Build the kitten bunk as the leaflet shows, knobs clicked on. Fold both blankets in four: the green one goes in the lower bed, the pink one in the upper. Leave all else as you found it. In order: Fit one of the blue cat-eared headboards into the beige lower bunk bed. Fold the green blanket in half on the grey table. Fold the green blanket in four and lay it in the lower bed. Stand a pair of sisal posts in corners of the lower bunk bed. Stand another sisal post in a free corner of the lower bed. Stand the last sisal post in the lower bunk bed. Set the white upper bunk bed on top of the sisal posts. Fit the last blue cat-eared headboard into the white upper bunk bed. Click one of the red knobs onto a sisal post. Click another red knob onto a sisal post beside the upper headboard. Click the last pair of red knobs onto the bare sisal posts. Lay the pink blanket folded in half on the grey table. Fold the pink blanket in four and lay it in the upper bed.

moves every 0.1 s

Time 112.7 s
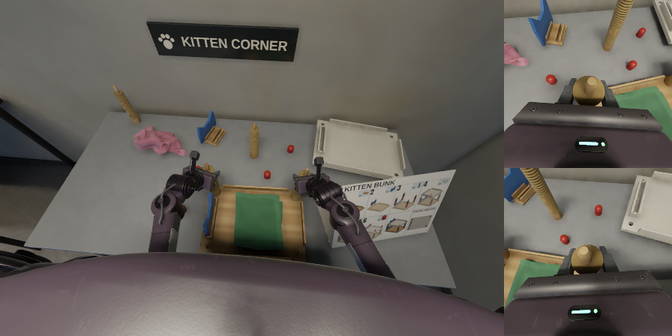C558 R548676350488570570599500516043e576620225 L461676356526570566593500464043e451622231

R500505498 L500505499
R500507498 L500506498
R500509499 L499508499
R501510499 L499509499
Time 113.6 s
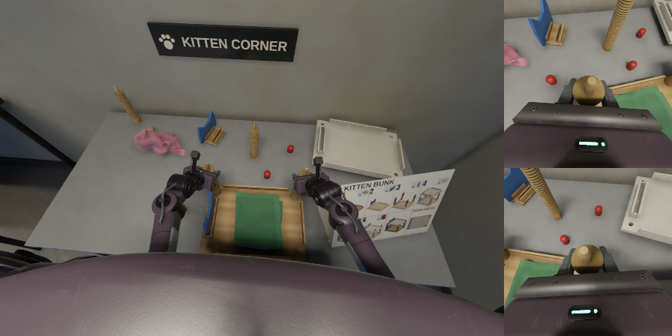C558 R548676351489570570599500516043e576620227 L461676357526570566593500464043e451622233

R500501498 L499500498
hold
hold
R500501498500500500529 L500500498500500500529
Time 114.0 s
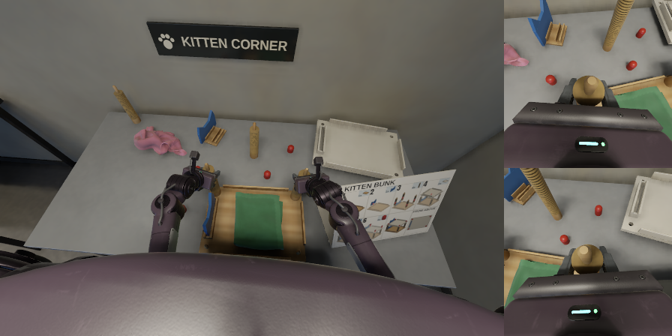C558 R548675351489570570599500516043e576620226 L461676356526570566593500464043e451622232

R500501498
hold
hold
hold
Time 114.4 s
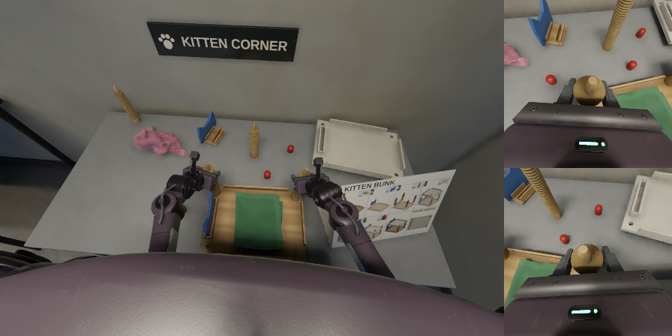C558 R548676350489570570599500516061e576620225 L461676356526570566593500464053e451622232

hold
hold
hold
R500499499
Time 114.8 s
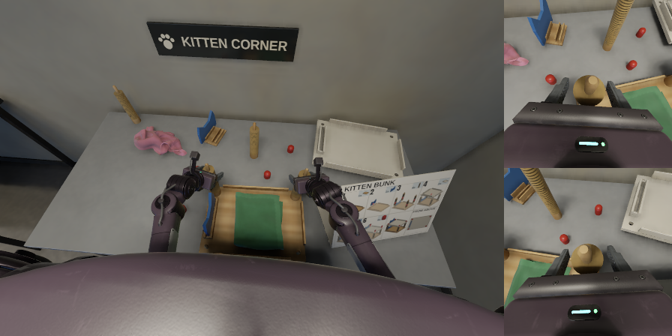C558 R548676350489570570599500516072e576620225 L461676356526570566593500464072e451622232

hold
hold
hold
R500497497 L499498497
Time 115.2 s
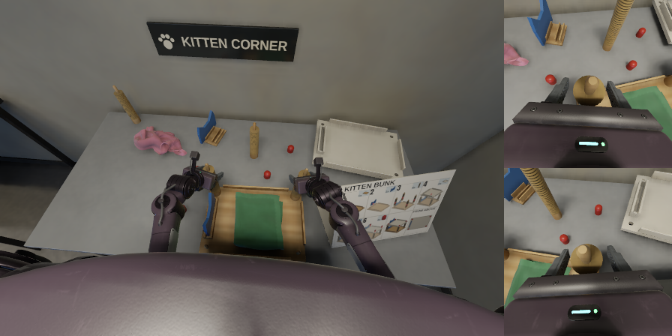C558 R548676350489570570599500516072e576620225 L461676356526570566593500464072e451622232

R500495494500500500503 L498495495500500500503
R501491490 L497492492e504499495
R502488487500500500504 L496489490500500500504
R503484485 L495486487
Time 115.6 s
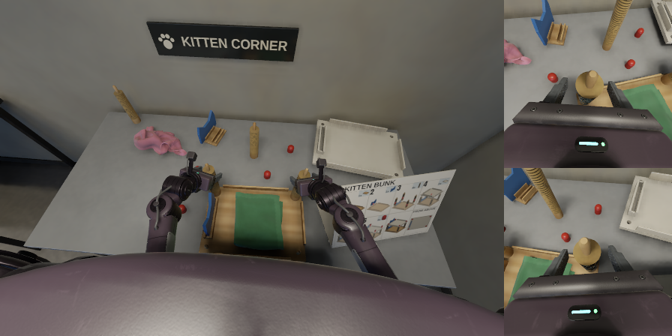C558 R549671346489571570599500516076e577619221 L460672353526570566593500464076e452621229

R503482483 L495485485
R500481482 L494484484
R498481483500501500504 L493483484500499500503e496497486
R495481486 L493482485e495496486
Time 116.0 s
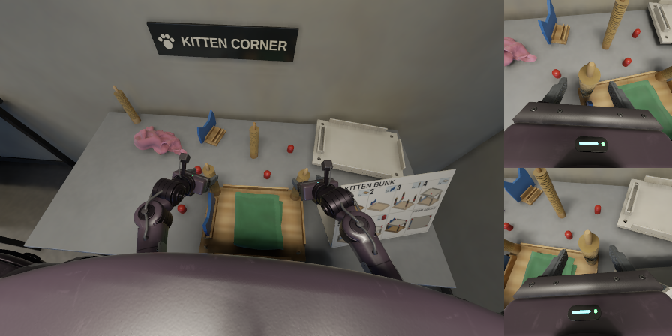C558 R549663339489571570599500515080e579617214 L457664346525571566594500465079e451620223

R492481487 L494482486500498500500e499496487
R488481489500501500500 L493482487500496500500e495496486
R485481491 L493481488500495500503e489496485
R484482493500501500500 L493481489500495500500e493495487
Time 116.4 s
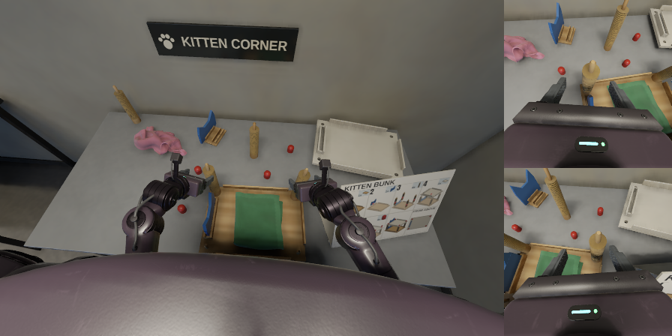C558 R543655335490571570599500514080e579616211 L454656341521571568596500470082e449618216

R485484493500502500503 L493484490500495500500
R489488495 L495488493500496500500
R493492497 L498492495500498500500
L499496497500499500500
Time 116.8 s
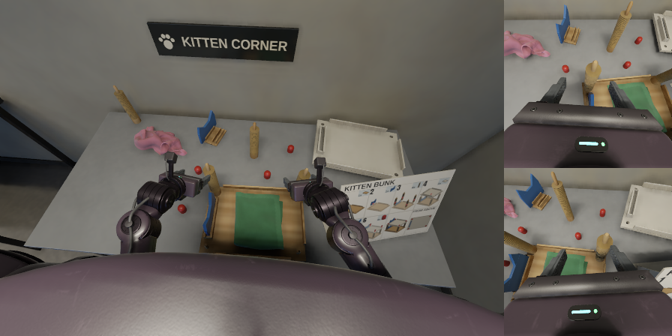C558 R539650333491571570599501512083e579616212 L452652338518571568597500475082e449616212

R499499499
hold
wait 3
R500499499 L500499499
R500498499e502505503 L500498500e501506502
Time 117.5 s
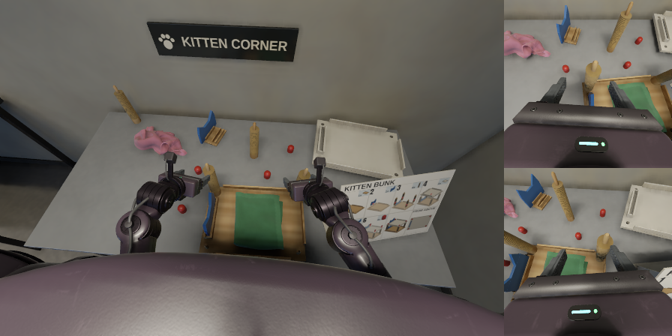C558 R539650333491571570599501512083e580616212 L452651338517571568597500475082e449616212

Re502511503 Le502512503
R499499499500500499500e500515503 L500499499e502516503
Re498516502 Le502516503
R500499499e498514502 L499500499e503514504
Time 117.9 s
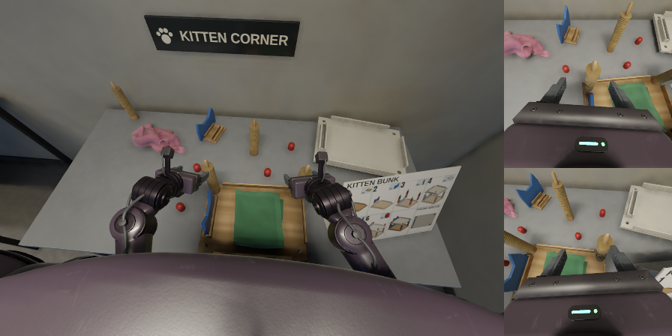C558 R539644333491571570599500512083e580616212 L452645338517571568597500475082e450616213

R500500499e499510501 Le502510503
Re499505501
hold
hold
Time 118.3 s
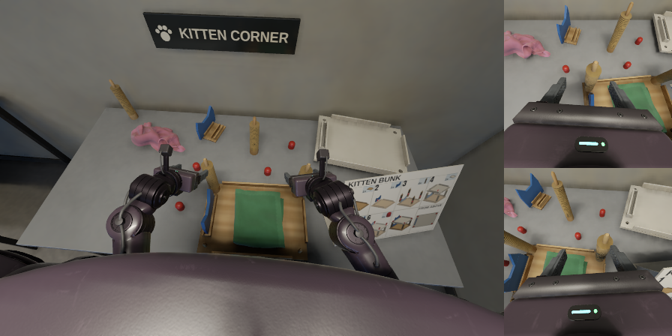C558 R539642333491571570599500512083e580617213 L452643338517571568597500475082e451617214

R497500502
R492500507
R486500513
R481500518500501500500
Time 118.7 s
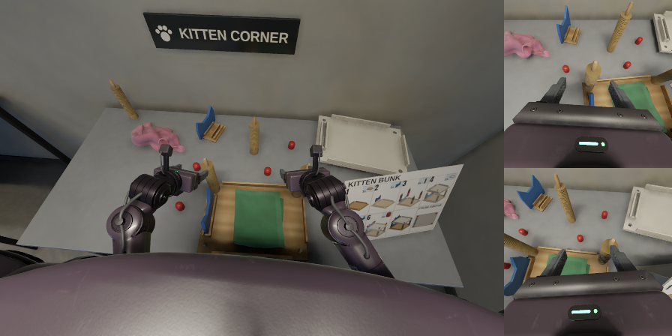C558 R534643338492571570599500512083e579618218 L452644339517571568597500475082e451617214

R476500523
R473501525500501500500
R472500526
R473500526501501500500
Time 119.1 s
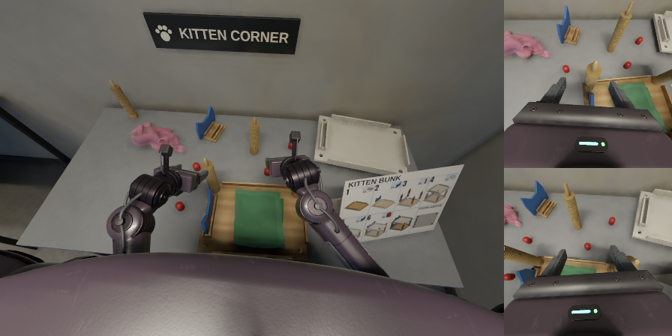C558 R523643349493571570599500510083e575621235 L452644338517571568597500475082e451617214

R474501526
R475501527500501501500
R478503528
R481506530
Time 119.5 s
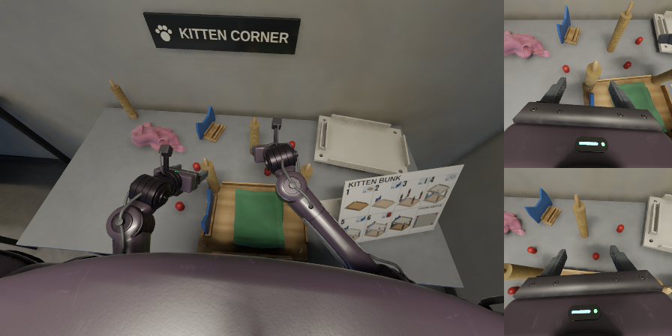C558 R513645363494571570600500509083e567620249 L452644338517571568597500475082e451616213

R486509531
R490511532
R492512533
R493512534
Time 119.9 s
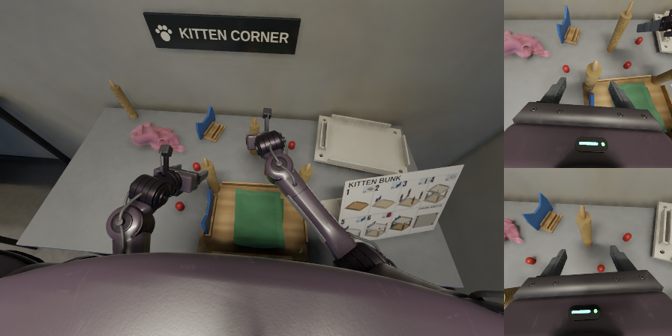C558 R508650378494571570600500509083e557618260 L452644338517571568597500475082e451616213

R493512533
R493512531
R495510527
R496508522
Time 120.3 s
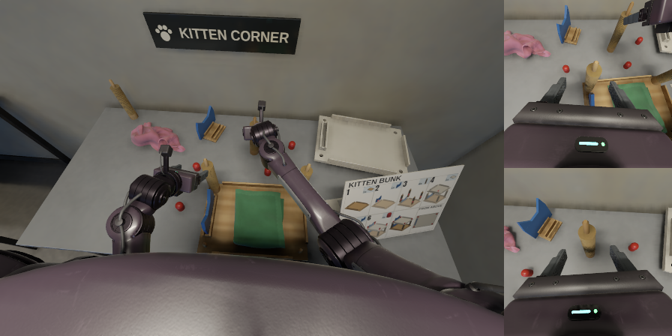C558 R505655392494571570600500509083e549612270 L452644338517571568597500475082e451616213

R498505515
R499503508
R500501503
hold
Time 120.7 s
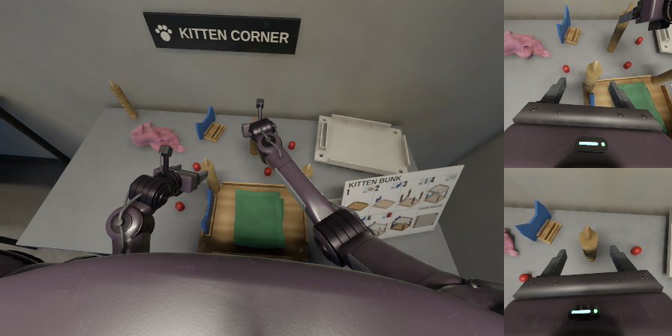C558 R504657395494571570600500509083e546609275 L452644338518571568597500475082e451616213

hold
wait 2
R502499499
R503499499
hold
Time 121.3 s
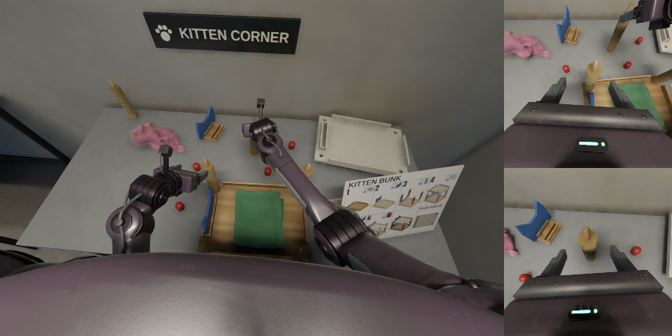C558 R505657395493571570600500509083e546609275 L452644338518571568597500475082e451616213

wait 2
R501498499 L501500499
Re501503502 L501503499e500505502
Re502508502 L501508499e500510502
Re502512502 L501512499e500514502
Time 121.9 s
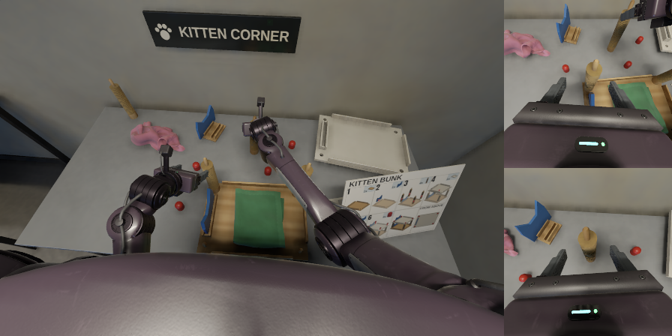C558 R505655396493571570600500509083e547609275 L452644338518571568597500475082e451616213

Re501515502 L501514499e500517502
Re501516502 L500516499e500519502
Re501517502 L500516498e500519502
Re501515503 L501516498e500518502
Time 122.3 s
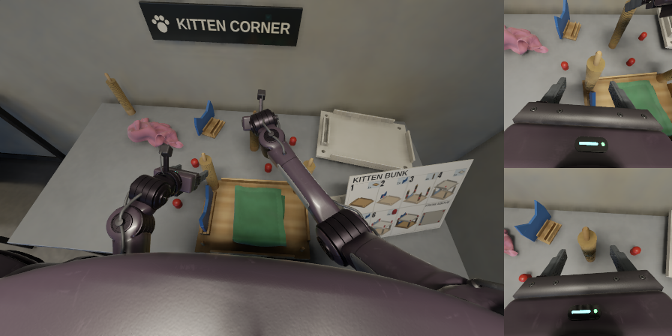C558 R505647396493571570600500509083e548609275 L452644338518571568597500475082e451616213

Re500513503 L501514499e500516502
R500499499e499510502 L501511499e500513502
Re499506502 L501507499e499509502
hold
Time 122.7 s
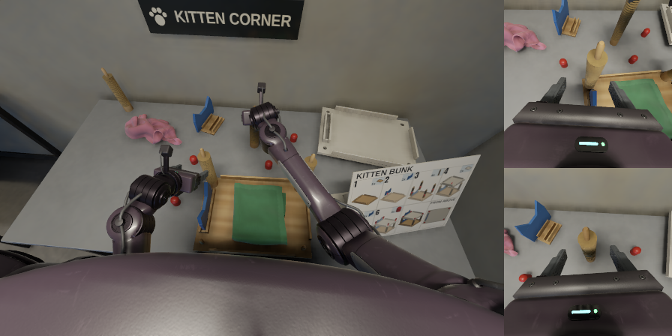C558 R505642396493571570600500509083e548609276 L452644338518571568597500475082e451616213

hold
R501500498
hold
hold
R501502502500500500497
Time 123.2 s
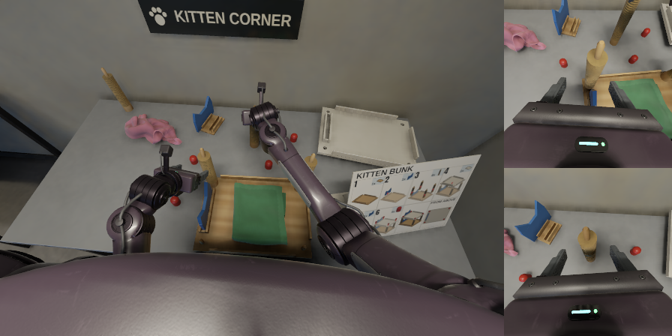C558 R505642396493571570600500509083e548609276 L452644338518571568597500475082e451616213

R500506505500500500493
R499509508
R499512511500500500488
R499512513
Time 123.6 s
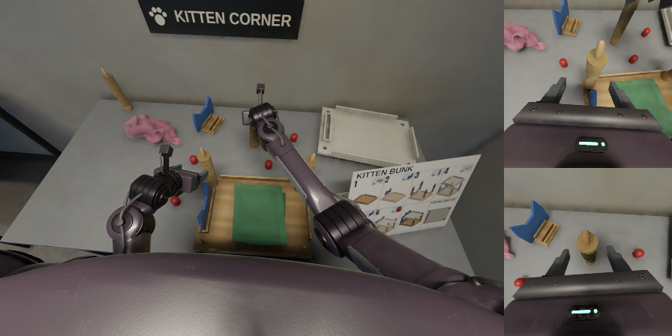C558 R504647400494571570600500509071e546606279 L452644338517571568597500475082e451616213

R499512512500500500496
R500512512
R499512512501500500496
R499513511
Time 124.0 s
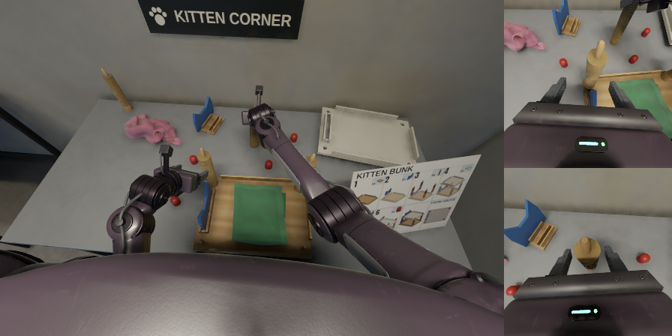C558 R504653407494571571600500509063e542600284 L452644338517571568597500475082e451616213

R499512510
R500508508
R500504505e495481514
R501502501
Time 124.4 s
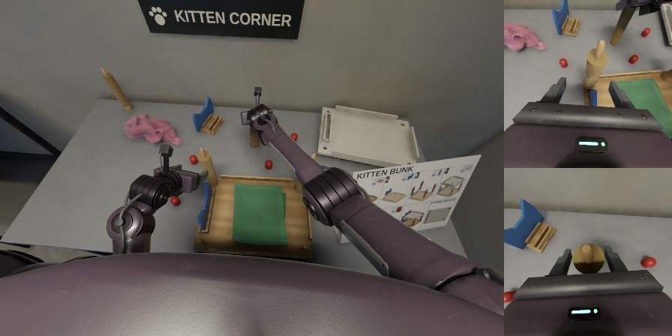C558 R503657410494570571600499509063e538592290 L452644338518571568597500475082e451616213

hold
hold
hold
hold
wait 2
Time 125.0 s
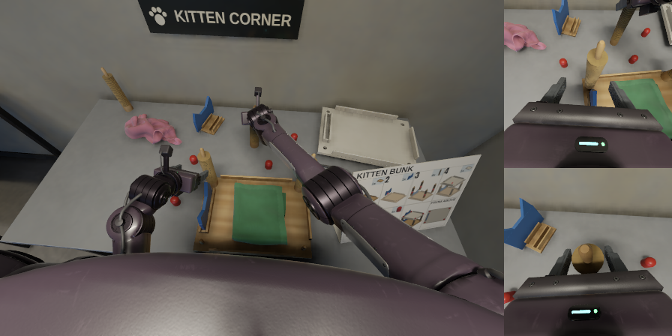C558 R503657410494571571600500509063e538591291 L452644338518571568597500475082e451616213

R501497497
hold
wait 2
R502499498500500500460
R501499498500500500460
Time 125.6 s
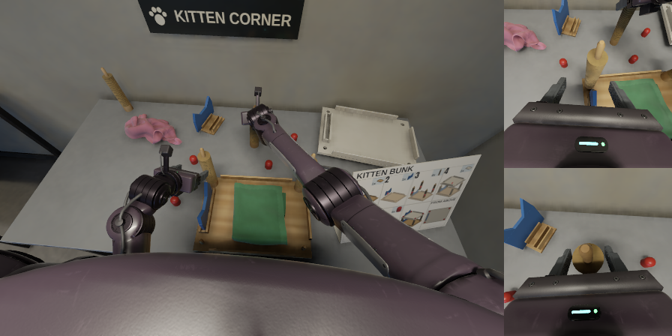C558 R503657410494571571600500509063e539592290 L452644338518571568597500475082e451616213

R501499498500500500460
hold
R501498498500500501460
R501498498500500501460
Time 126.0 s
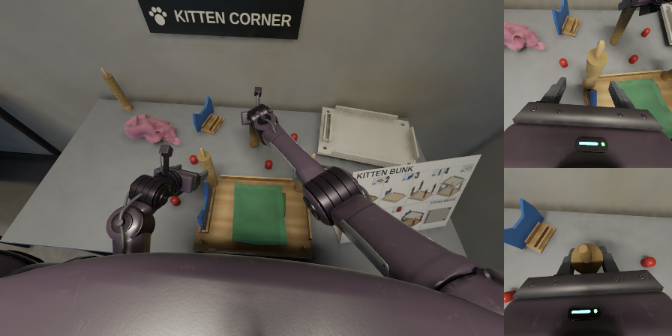C558 R503657410494571570600500509043e539592290 L452644338518571568597500475082e451616213

R501498498500500500490
R501498498500500500490
R501498498500500500490
hold
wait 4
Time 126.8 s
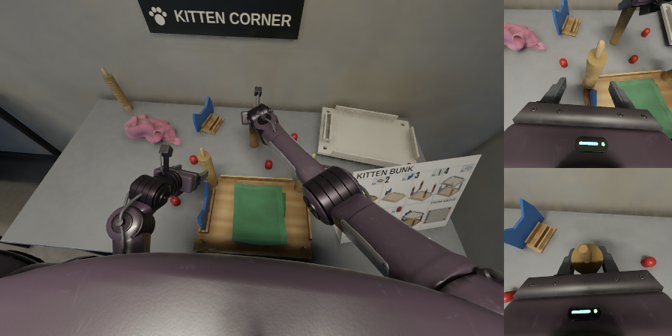C558 R503657410494571570600500509043e539591290 L452644338518571568597500475082e451616213

R502496497 L500497499
R502490497e500491501 L500491499e500493502
R502483498e498479502 L501483499e500484502
R501475498e499476502 L501477498e500480502
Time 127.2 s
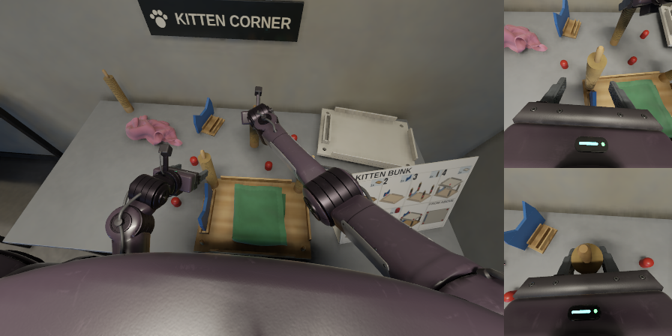C558 R503657410494571570600500509043e539592290 L452643338517571568597500475082e451616213

R501471497e502481500 L501474498e500481504
R501473497e501481500 L501475498e500482504
R502479498e499478501 L501479499e500482503
R501481498e498477502 L501481499e499482502
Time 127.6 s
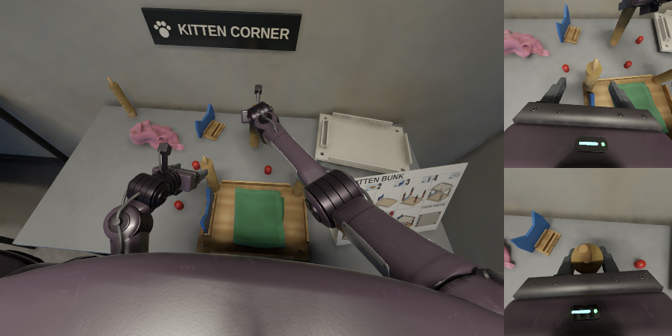C558 R503655410494571570600500509043e540593290 L452642338517571568597500475082e452616213

R501479498e499477502 L501481499e499482502
R501479498e499477502 L500481499e499481502
R502484498e497474503 L500485498e498481501
R501491498e495480504 L501492498e498487500
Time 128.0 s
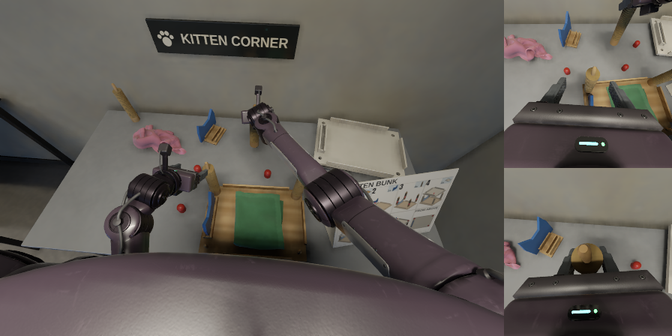C558 R503656410494571570600500509043e539592290 L452643338517571568597500475082e451616213

Re497490503
hold
R501497498
hold
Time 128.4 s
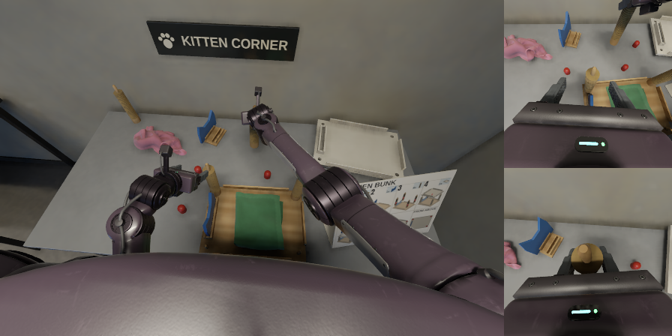C558 R503657410494571570600500509043e539592290 L452644338518571568597500475082e451616212

hold
R502498495
R502498493
R503498489
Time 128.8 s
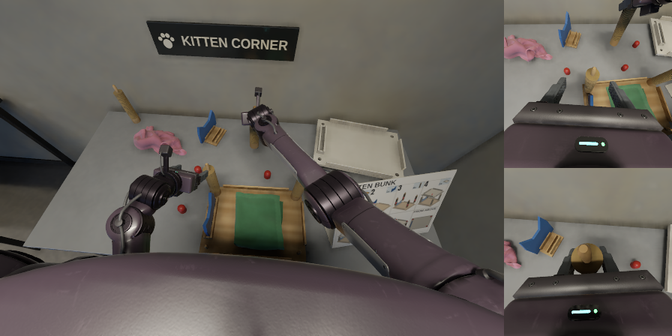C558 R504657409494571570600500509043e540594289 L452644338518571568597500475082e451616212

R503498486 L501499499
R504499481501499500500
R505499477
R505499472500499500500
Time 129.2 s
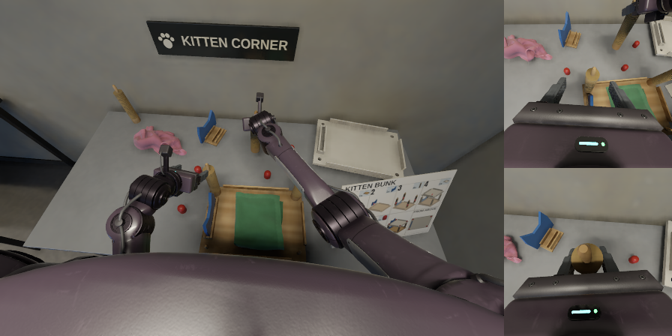C558 R505657401493571570600500510043e546604281 L452644338518571568597500475082e451616212

R504499469
R505500467500499500500
R505500466
R505500466501498500500
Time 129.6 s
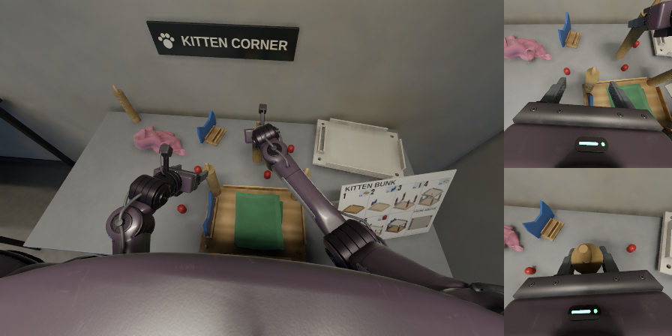C558 R506657387492571570599500511043e553613269 L452644338518571568597500475082e451616213

R505500465
R505501465500499500500
R505500465500499500500
R506500465500498500500
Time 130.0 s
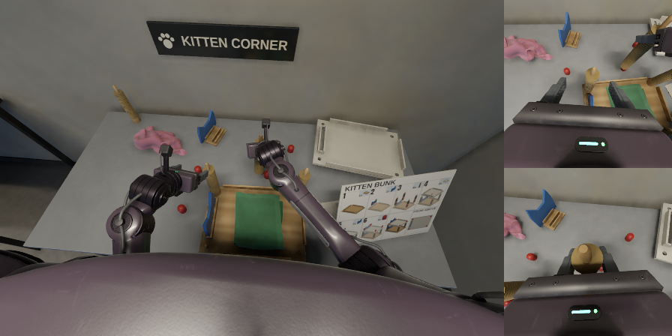C558 R508658372490571570599500514043e560619256 L452644338518571568597500475082e451616213

R506501465
R509501466e520503477
R511500467e521501478
R514500468500499500500e521500476
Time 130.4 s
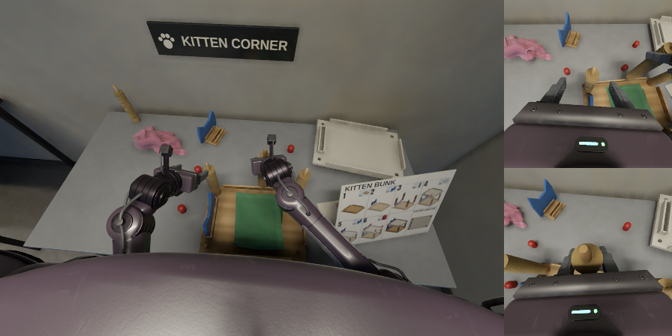C558 R511659357489571570599500515043e569621245 L452644338518571568597500475082e451616213

R515501468
R517501468
R517501468
R517501469
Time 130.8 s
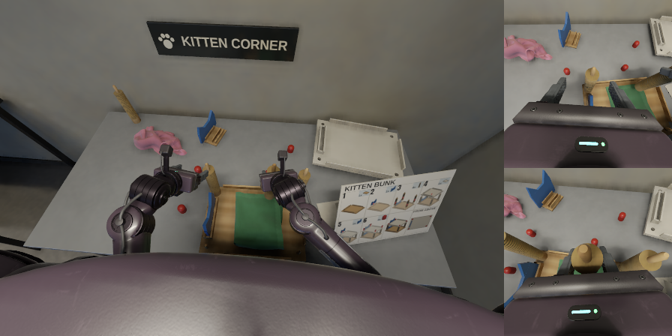C558 R518659343489571570599500516043e579620233 L452644338518571568597500475082e451616213

R517501469
R516501469
R516501468
R516501468
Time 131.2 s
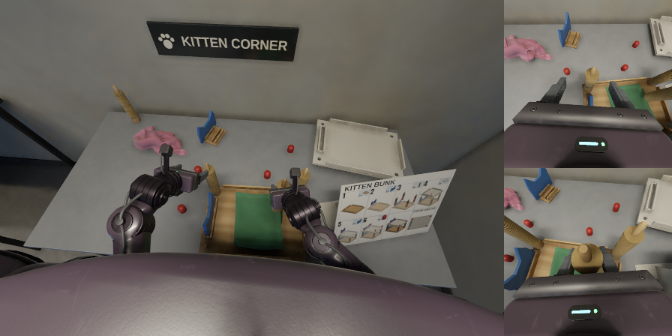C558 R525660329489571570599500516043e588615222 L452644338518571568597500475082e451616214

R517501469
R517501469e523482481
R516501469e523480483
R516501469
